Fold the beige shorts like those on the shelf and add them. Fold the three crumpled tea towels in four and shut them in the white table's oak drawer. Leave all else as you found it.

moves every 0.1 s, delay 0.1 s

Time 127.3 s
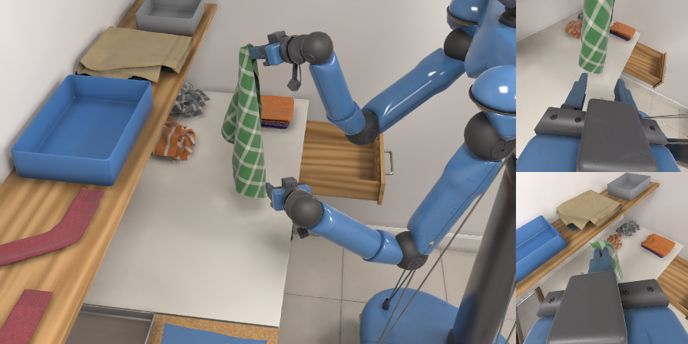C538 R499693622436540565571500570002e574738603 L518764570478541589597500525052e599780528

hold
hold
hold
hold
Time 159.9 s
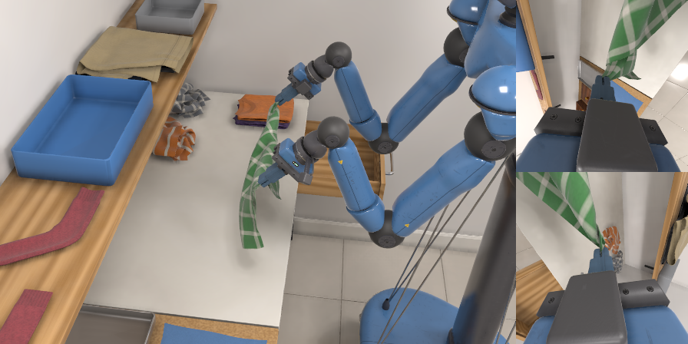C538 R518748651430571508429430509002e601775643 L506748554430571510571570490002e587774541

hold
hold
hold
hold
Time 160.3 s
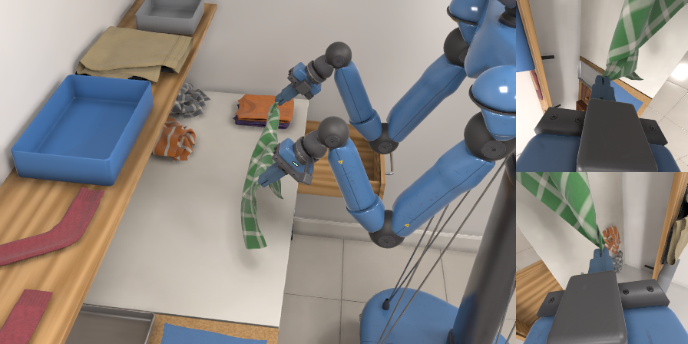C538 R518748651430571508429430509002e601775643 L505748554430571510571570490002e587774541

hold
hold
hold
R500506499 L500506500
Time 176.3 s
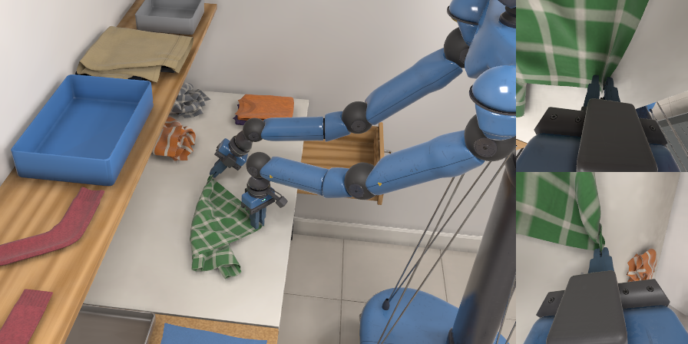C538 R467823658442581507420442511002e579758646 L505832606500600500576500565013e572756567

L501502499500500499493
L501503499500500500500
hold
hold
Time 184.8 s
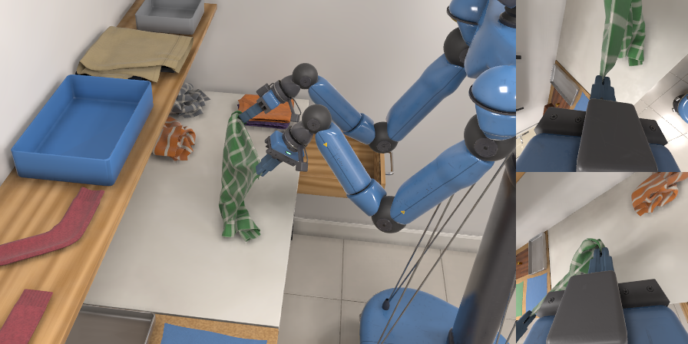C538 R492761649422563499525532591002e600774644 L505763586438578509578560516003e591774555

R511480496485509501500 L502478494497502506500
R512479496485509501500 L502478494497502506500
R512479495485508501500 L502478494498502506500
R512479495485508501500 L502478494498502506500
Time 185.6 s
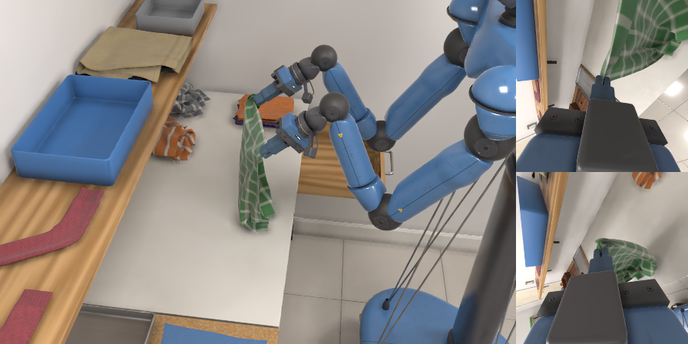C538 R503742644419558492545571555002e598773644 L507743580425566509566575506003e588772556

R513479495484509501500 L503479495497502506500
R513479495484509501500 L503478495497502506500
R513480495485508501500 L504478495498502506500
R513480495485508501500 L504479495498502506500
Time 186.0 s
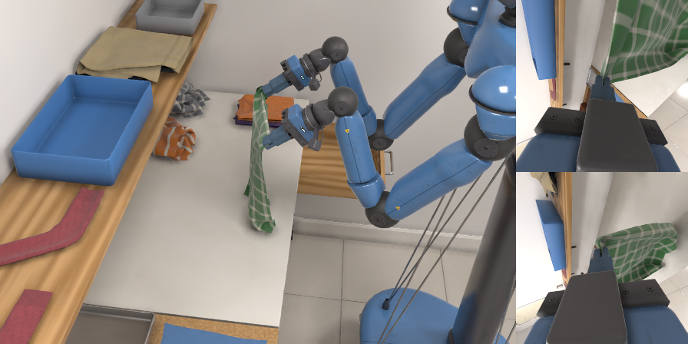C538 R508734642417554490549581534002e597772644 L508735578421560509560580501003e586771556

R514480495485508501500 L504479495498503506500
R514480495485509501500 L504479496498503506500
R513481495485508501500 L504480496498502506500
R512483495487507501500 L503482496498502506500
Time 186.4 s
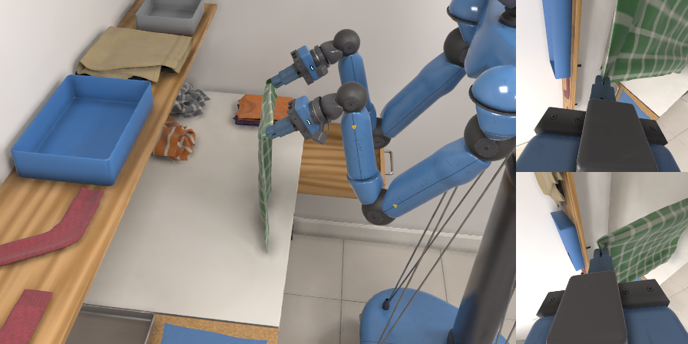C538 R514726640414550489550586508002e594771644 L510725576416553511553585497003e584769557

R509487497490506501500 L503486497498502504500
R506490498493504501500 L502491498499501503500
R503494499496502500500 L501495500
hold
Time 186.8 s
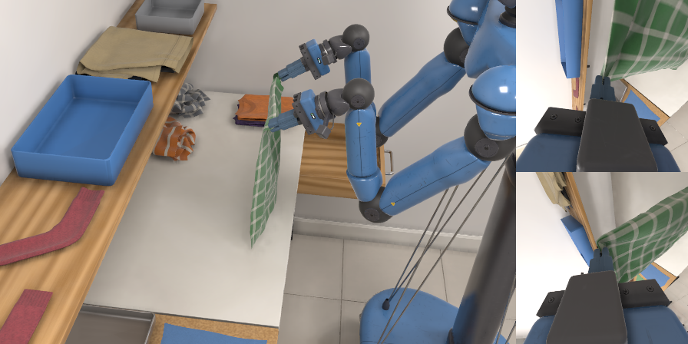C538 R518720639412547489548587490002e592769644 L511719575413548512547588493003e582768558

hold
hold
hold
hold
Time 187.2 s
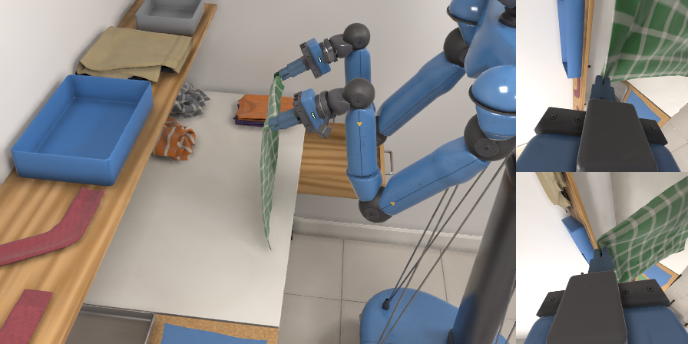C538 R519719639413547489548587489002e591769644 L511719575413547512547588493003e582768558

hold
R501500500
hold
hold
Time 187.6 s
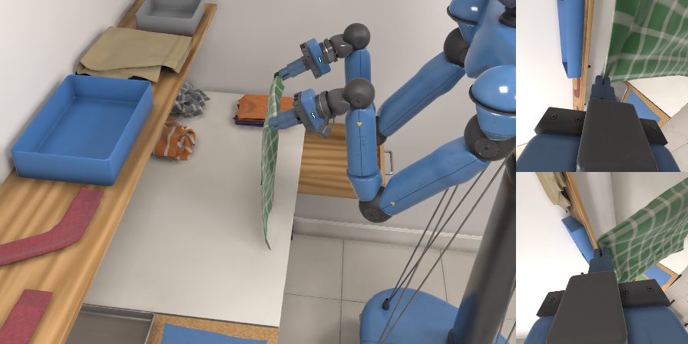C538 R519719639413547489548587489002e591769644 L511719575413547512547588494003e582768558

hold
hold
hold
hold
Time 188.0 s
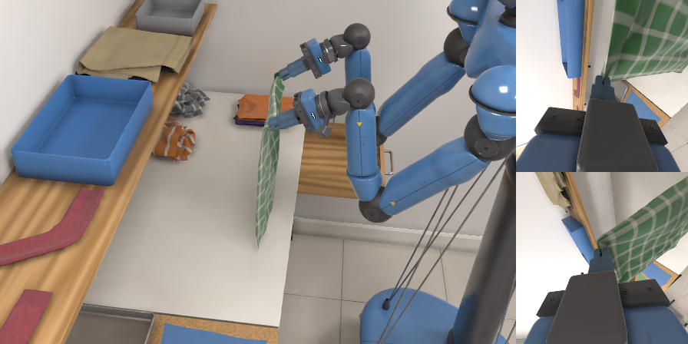C538 R519719639413547489548587489002e591769644 L511719575413547512547588494003e582768558

hold
hold
hold
hold
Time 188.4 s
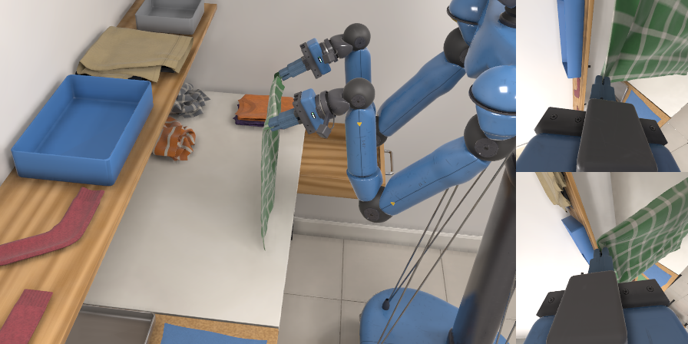C538 R519719639413547489548587489002e591769644 L511719575413547512547588494003e582768558

hold
hold
hold
hold
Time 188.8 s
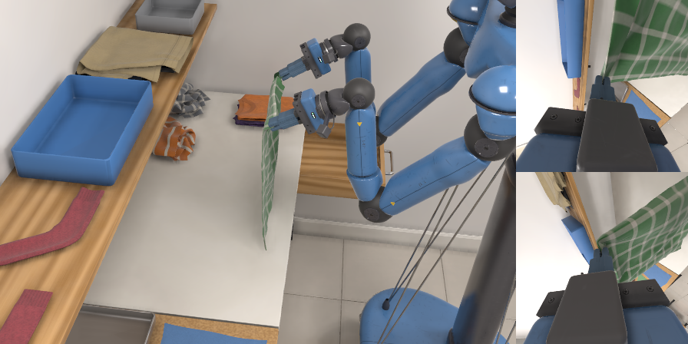C538 R519719639413547489548587489002e591769644 L511719575413547512547588494003e582768558

hold
hold
hold
hold
hold
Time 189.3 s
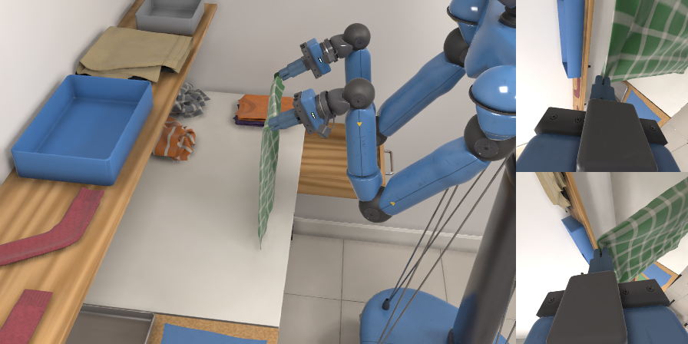C538 R519719639413547489548587489002e591769644 L511719575413547512547588494003e582768558

hold
hold
hold
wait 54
R500506500501499500500 L500506499500500499500
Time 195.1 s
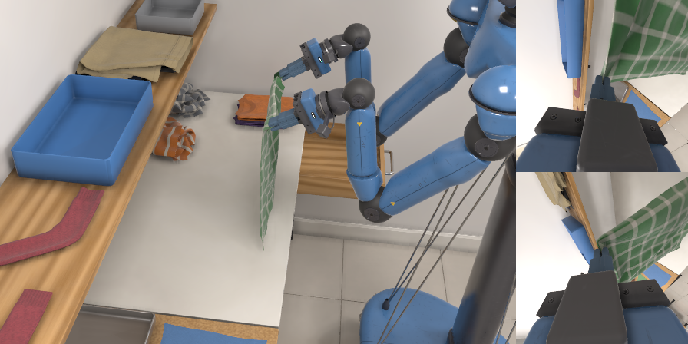C538 R519719639413547489548587489002e591769644 L511719575413547512547588494003e582768558

R500513500503498499500 L500513499500500498500
R499519500506497497500 L499520500499500497500
R497524500508496496500 L498524501499500495500
R494526500508494496500 L494526501499500494500
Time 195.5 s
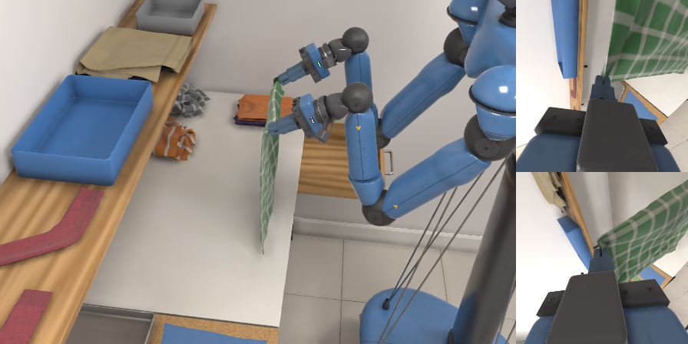C538 R518726639415551489551586496002e596772643 L510726575415551512550586493003e586771556

R490527501508493496500 L489527501499500495500
R485526502509493496500 L485527502500500495500
R481525502509492496500 L481525502500500494500
R477524502509492495500 L477523502499500494500
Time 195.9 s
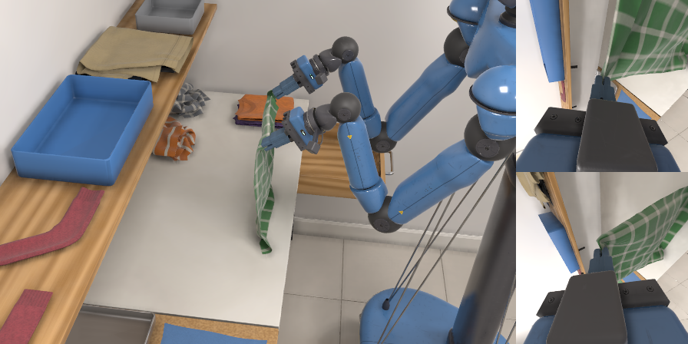C538 R514736639419557487556582511002e599774643 L506736576419557511556582492003e588773553

R475523503509493495500 L475523503499500494500
R474523504508493496500 L474523503499500495500
R474522504508492496500 L474522503499501495500
R475522504509492496500 L475522503499501494500
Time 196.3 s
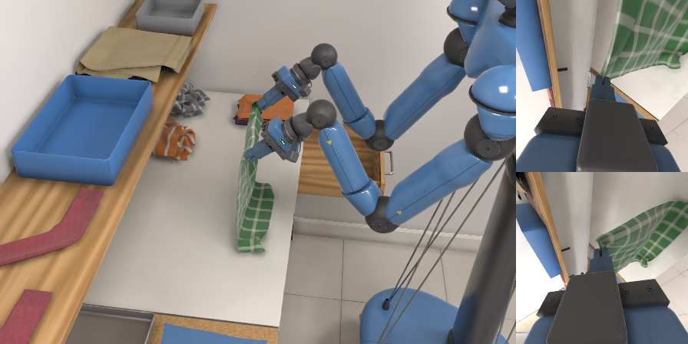C538 R503747640425564486559576528002e597773644 L495747577424564510564577491003e585772552

R476523503509492496500 L477523503500500494500
R478523502507492496500 L478523503500500495500
R479523502505491497500 L479523503499500495500
R479523503504491497500 L480523502499500495500
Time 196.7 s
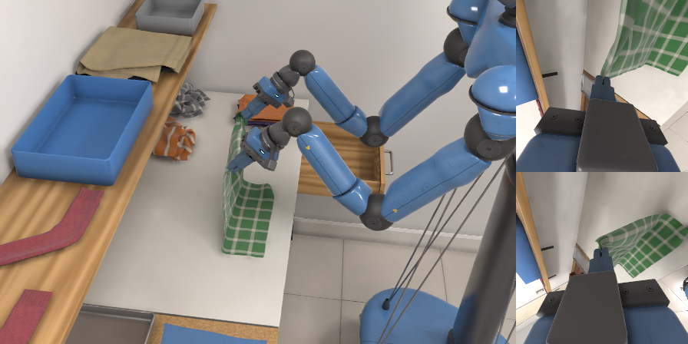C538 R491759642432571484559567546002e591769645 L483758579431571510571570490003e580768552

R480524503504491497500 L480524502499500495500
R480524502504491497500 L480523503500500495500
R480523503505491496500 L480523503500500495500
R480523503505491496500 L479523502499500495500
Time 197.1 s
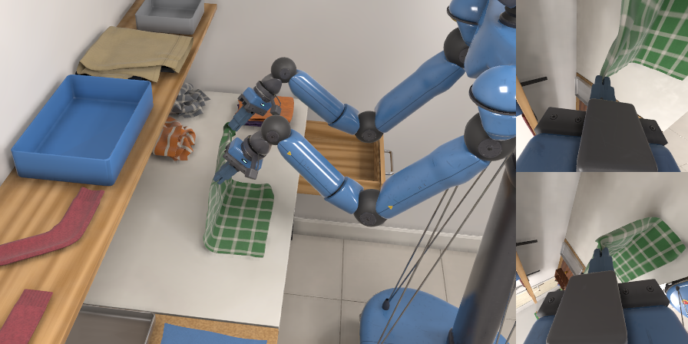C538 R483768643437575480555561556002e588766647 L475768580436576509576565490003e576766552

R480523503504491497500 L480523502499500495500
R481522503504492497500 L481521502500500496500
R482519502504493497500 L483519502500500496500
R486515501503494498500 L488515501499500497500
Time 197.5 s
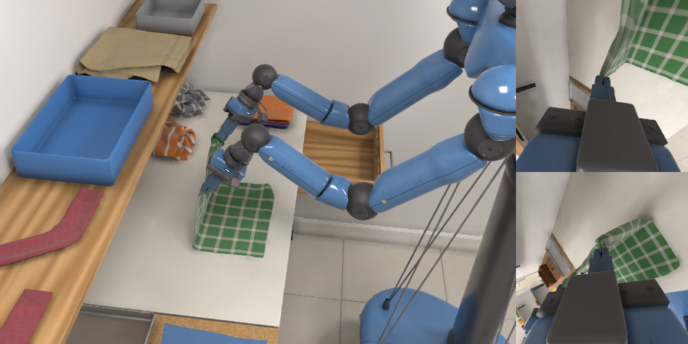C538 R474779644445580477551554567002e581760648 L466778581442581508580559489003e571760553

R491510501502495499500 L492510501500500498500
R497505501 L496505501500500499500
hold
hold
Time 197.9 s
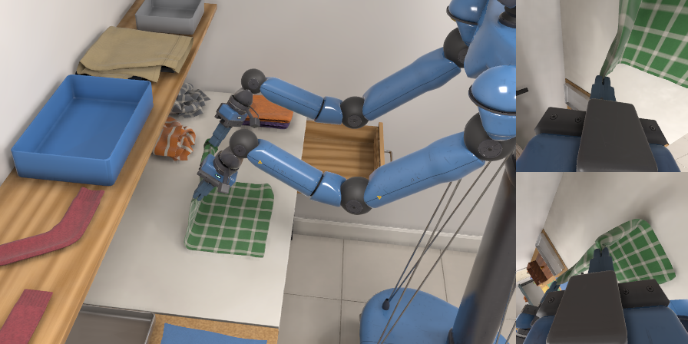C538 R469784645448582475547551572002e577755649 L461783582445583508582556489003e567757554

L501499500
hold
hold
hold
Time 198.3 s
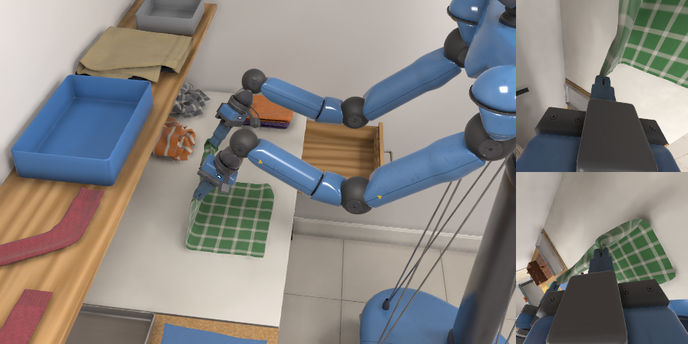C538 R470784645448582476547551572002e577756649 L462783582445583508582556489003e567757554

hold
hold
R505502501500498499500 L504503500500500498500
R511505502500495499500 L509506499500500496500
R517509504500492499500 L515511498499500494500
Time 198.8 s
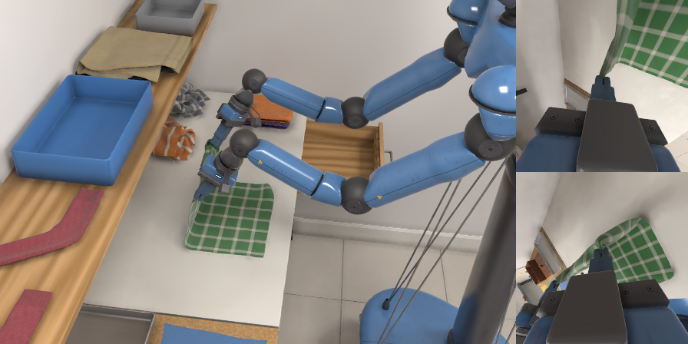C538 R472785645450582474545551574002e578757650 L463784581447584508584554489003e568757553

R523512505500489498500 L519514498499500492500
R526515506499488497500 L521516498499500491500
R527516506499487497500 L522517497499500490500
R527518505499486497500 L523519497499500490500
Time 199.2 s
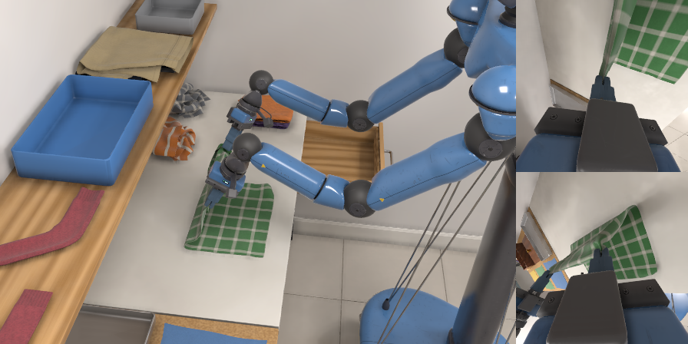C538 R483791648458584465533550580002e584761653 L472792580458591506590542488003e570760553

R527519503499486497500 L522520497498500490500
R526519502499488497500 L522520497498500490500
R526520501499489497500 L522520497499500491500
R525520501499491498500 L522521497499500491500
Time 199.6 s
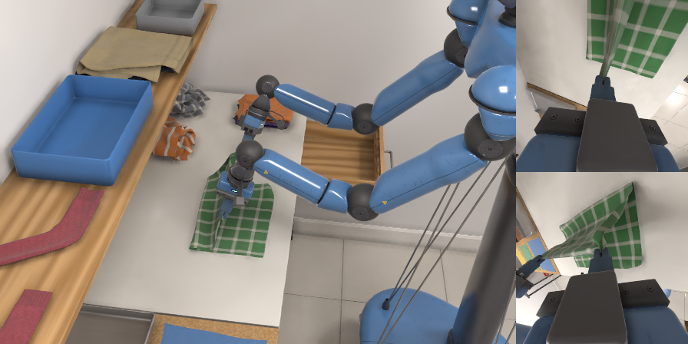C538 R493799648468584457521551584002e587764654 L481799579470595504594530487003e572762553

R524521501498493498500 L521521496499500492500
R523521500497494497500 L521521497499500492500
R522523500497495497500 L520521497499500492500
R522523500497495497500 L520522497499500492500
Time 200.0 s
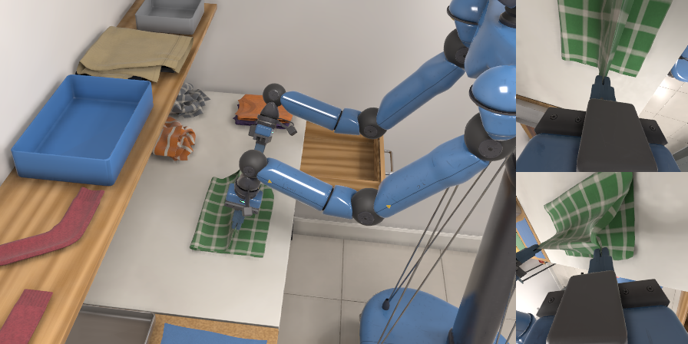C538 R503808648476584451514553584002e593769655 L490809578482598503597518487003e575765552

R521524500498494497500 L520522497499500493500
R520523499498494498500 L518521498499500493500
R518521499498495498500 L516520498499500493500
R514517500498497498500 L513515498499500495500
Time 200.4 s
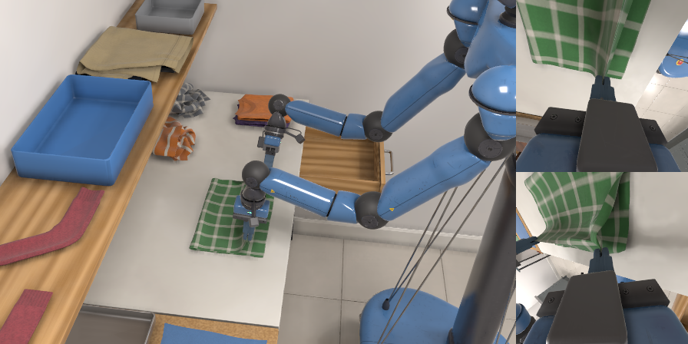C538 R513820648484582445508557582002e599772655 L499820577494600501599506486003e578767551

R509512500499498499500 L509510498499500497500
R505505500 L504505499
R502501500 L501501499500500499500
hold
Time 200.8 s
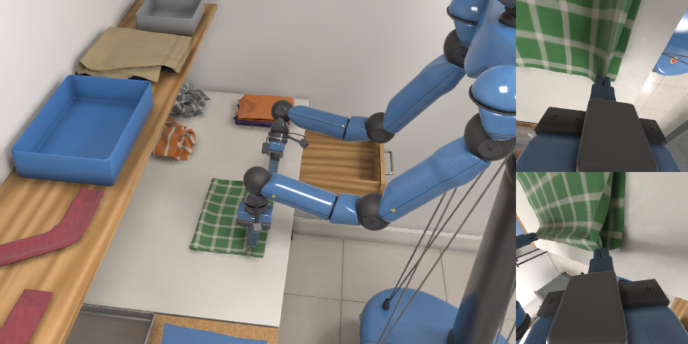C538 R516823648486581444507558581002e600773655 L501823576497600501599503486003e579768551

hold
hold
R502503501499499499500 L502504500
R505507500498499499500 L504508499500500499500
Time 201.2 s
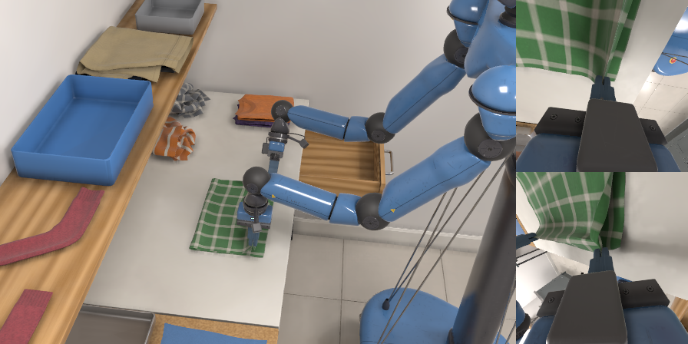C538 R516824648487581443507558581002e600773655 L502823576497600501599503486003e579768550

R506509500498500499500 L505510499500500498500
R507509500498500499500 L504509499
R507509501498500499500 L504509499499500499500
R506508501498500499500 L504509499499500498500
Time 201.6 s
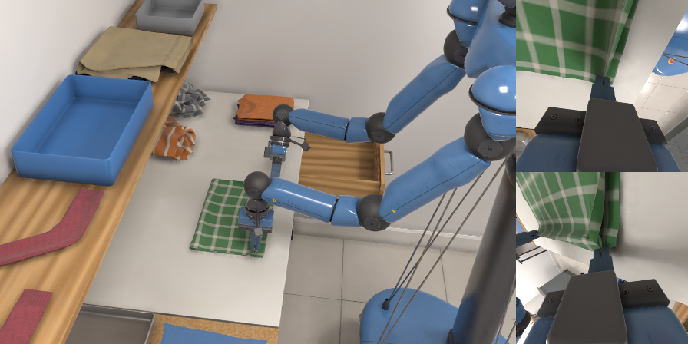C538 R519828647488579440508561579002e601773656 L503828576499600501599501486003e580768550

R504505500 L503506499
hold
hold
hold
hold
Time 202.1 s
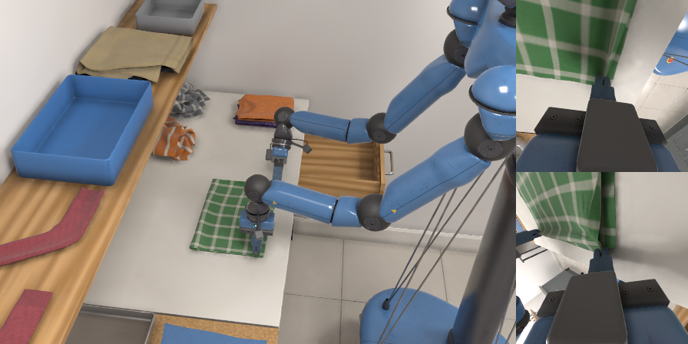C538 R520829647489579439508562578002e601774656 L504829576501600500599499486003e580768550

hold
R500499501500500500520 L500499500500500500520
R500498502500500500528 L501498500500500500528
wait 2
L500499500
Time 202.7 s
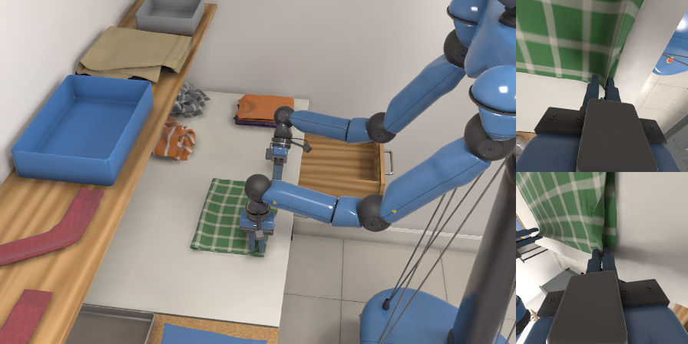C538 R519829648489579439508562578015e601774656 L504829576501600500599500486023e580769550

hold
hold
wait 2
R501500500 L501499500
R501499502 L502499500
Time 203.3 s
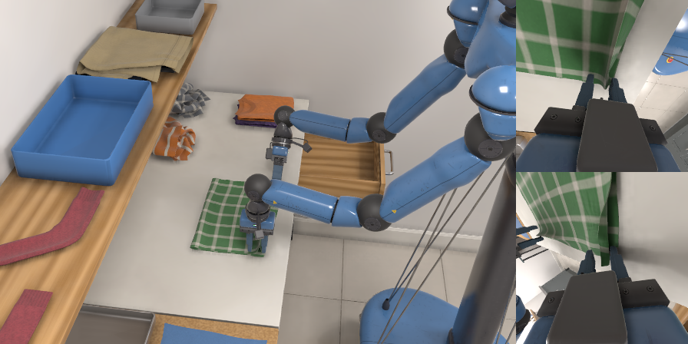C538 R519828648488579439508562578030e601774656 L504829576501600500599499486031e580768550

R501496504 L503497500
R501493505 L504494500
R501490506 L504492499
R501488507502500499504 L504489499500500500504
